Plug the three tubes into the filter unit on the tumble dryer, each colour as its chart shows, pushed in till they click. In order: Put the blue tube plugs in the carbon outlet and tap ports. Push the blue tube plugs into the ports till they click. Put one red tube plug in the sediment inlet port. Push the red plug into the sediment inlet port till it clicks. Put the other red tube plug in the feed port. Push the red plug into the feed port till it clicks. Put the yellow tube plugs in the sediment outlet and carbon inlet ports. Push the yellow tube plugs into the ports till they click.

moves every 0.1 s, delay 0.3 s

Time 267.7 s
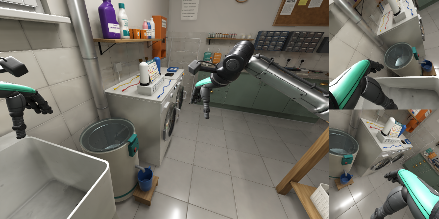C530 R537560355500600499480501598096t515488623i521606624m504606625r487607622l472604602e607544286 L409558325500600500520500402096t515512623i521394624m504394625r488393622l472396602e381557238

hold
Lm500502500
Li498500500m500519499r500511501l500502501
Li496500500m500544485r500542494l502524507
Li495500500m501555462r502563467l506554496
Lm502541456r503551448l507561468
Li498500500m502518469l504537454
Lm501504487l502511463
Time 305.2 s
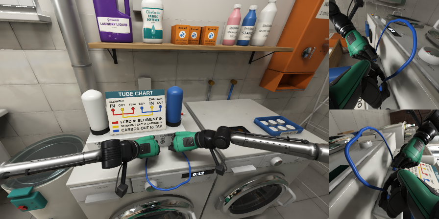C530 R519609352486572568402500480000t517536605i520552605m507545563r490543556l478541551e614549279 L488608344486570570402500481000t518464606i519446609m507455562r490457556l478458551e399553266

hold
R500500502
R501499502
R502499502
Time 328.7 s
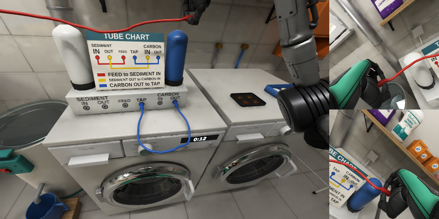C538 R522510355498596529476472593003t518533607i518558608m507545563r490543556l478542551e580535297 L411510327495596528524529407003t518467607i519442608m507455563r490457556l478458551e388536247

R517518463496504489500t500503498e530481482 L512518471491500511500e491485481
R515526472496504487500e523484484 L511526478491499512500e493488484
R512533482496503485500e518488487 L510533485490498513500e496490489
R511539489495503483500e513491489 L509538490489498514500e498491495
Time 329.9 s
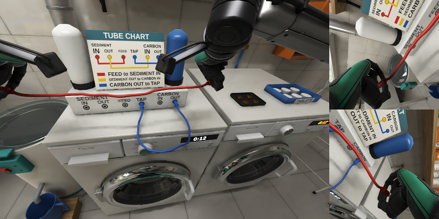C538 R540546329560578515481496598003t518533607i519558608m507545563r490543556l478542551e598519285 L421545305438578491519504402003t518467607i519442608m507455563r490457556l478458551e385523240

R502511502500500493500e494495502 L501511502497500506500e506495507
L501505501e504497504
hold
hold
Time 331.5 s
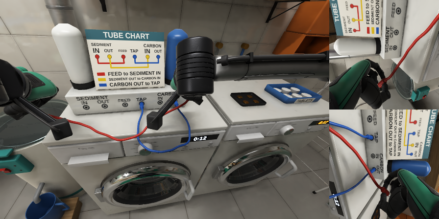C538 R525554330559570541443500582003t517534606i520558608m507545563r490543556l478542551e595514286 L423554310430570515479500402003t518466606i520442608m507455563r490457556l478458551e381523231

R470504498499481501500 L507504505500519498500
R469503498498481502500 L508504506499519498500
R469503498498481502500 L509504506499519498500
R470504498498481501500 L509504506499518498500
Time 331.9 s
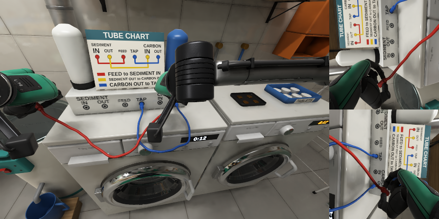C538 R510556330543571555421501561002t517534606i520558608m507545563r490543556l478542551e594516287 L426556313439571535450500413002t518466606i520442608m507455563r490457556l478458551e378527222

R470504498499481501500 L509504506499518498500
R470504498499481502500 L508503506499519499500
R471505499499481501500 L508504507499519499500
R473505501499481501500t502507497e495502503 L509505508499519499500
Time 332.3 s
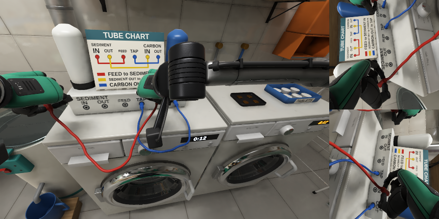C538 R497558330526573563407501537002t517534606i520558608m507545563r490543556l478542551e592518289 L430558316452573548429500430002t518466606i520442608m507455563r490457556l478458551e376529218

R474505502499481501500e496503503 L510505509499519499500
R475505503499481501500 L510505509500519499500
R476506504499481500500 L510505509500519499500
R478506504499482500500 L509505509500518499500
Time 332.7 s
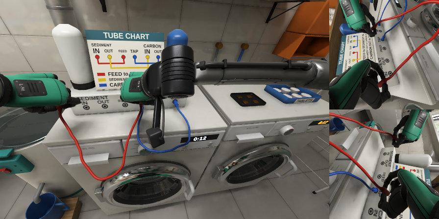C538 R484560330507574567401500511003t518533606i520557608m507545563r490543556l478542551e589520291 L435560320468575558412499452002t518466606i520442608m507455563r490457556l478458551e376531217

R480505504499484500500 L509504509500516499500
R485504503499488501500 L507503507500512500500
R490502502500492501500 L505501504500508500500
R495501500500496501500
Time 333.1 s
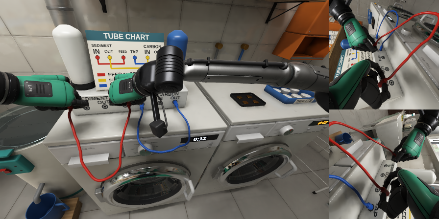C538 R474563332491575566401501486003t518533606i520557608m507545563r490543556l478542551e586522294 L439562324484575564403500475002t518466606i520442608m507455563r490457556l478458551e377532220

Lt502493497
hold
L500500500
hold
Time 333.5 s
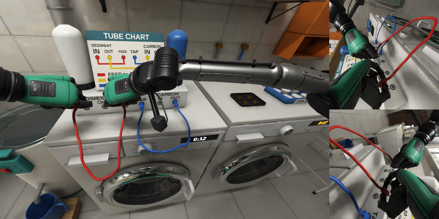C538 R472563332487575565402500481003t518533606i520557608m507545563r490543556l478542551e584523294 L440563325487575565402500480003t518466606i520442608m507455563r490457556l478458551e377532221

hold
L500500500500501500500
R500500500500499499500 L499501500
hold
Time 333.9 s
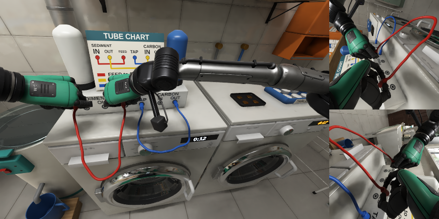C538 R472563332487575565402500481003t518533606i520557608m507545563r490543556l478542551e584523294 L440563325487575565402500480003t519467606i520442608m507455563r490457556l478458551e377532221

hold
hold
R500502500499501500500 L501502500498500500500
R500506501498502500500t502508497 L501507500497500500500e501495503
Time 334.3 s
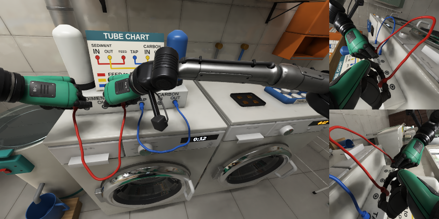C538 R472563332487575565402500480003t518533606i520557608m507545563r490543556l478542551e584523294 L440563325488575565402500481003t519467606i520442608m507455563r490457556l478458551e377532221

R499513502496502500500 L500513501495499499500e502496506
R499516503495503499500 L499516503493499498500e502500508
R498519504494503499500 L499521504491500498500
R498518505494503499500 L500520505492500498500
R499517506496503499500 L499518504494500499500
